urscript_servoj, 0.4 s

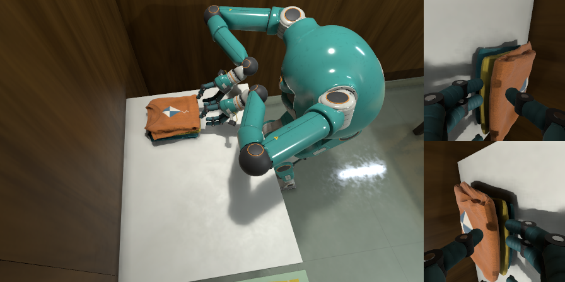R joints 113 49 -84 138 -151 101 111, 500 -38 854, 82 9 -56, -57 0 -82, 28, tips 0 -23 145, 12 22 147, -12 22 147. L joints 114 56 -86 142 -151 97 110, 500 68 854, 82 -10 -56, 57 -1 82, 28, tips 0 23 145, 12 -22 146, -12 -22 146. Torso joints 333. Base. Camera 540 668 1660, -5 -52 -85, -99 14 -2
servoj([1.9764, 0.8576, -1.4613, 2.4142, -2.6281, 1.7548, 1.9320]) # right
rq_move(199) # right
set_thumb([0.000, -0.023, 0.145]) # right
set_index([0.012, 0.022, 0.147]) # right
set_middle([-0.012, 0.022, 0.147]) # right
servoj([1.9831, 0.9760, -1.4978, 2.4796, -2.6430, 1.6889, 1.9219]) # left
rq_move(199) # left
set_thumb([0.000, 0.023, 0.145]) # left
set_index([0.012, -0.022, 0.146]) # left
set_middle([-0.012, -0.022, 0.146]) # left
set_torso([0.333])
set_base([0.000, 0.000, 0.0000])

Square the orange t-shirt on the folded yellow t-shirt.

servoj([1.9992, 0.8807, -1.4037, 2.4302, -2.5221, 1.7532, 1.9137]) # right
set_thumb([0.000, -0.022, 0.146]) # right
set_middle([-0.012, 0.021, 0.147]) # right
servoj([2.0113, 0.9971, -1.4467, 2.4922, -2.5382, 1.6840, 1.9048]) # left
set_index([0.012, -0.022, 0.147]) # left
